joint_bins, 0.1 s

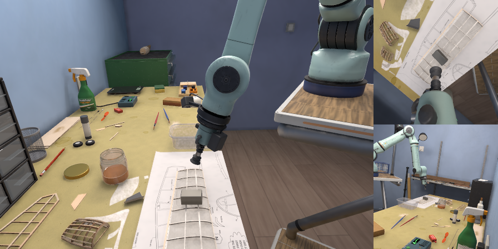R joints -72 45 -8 122 -131 6 24, 474 444 119, 27 20 -94, -8 -97 -23, 40. Camera 236 812 398, 53 -75 -39, -83 -56 -3

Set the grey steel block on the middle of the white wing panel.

129 124 131 135 118 145 138 255
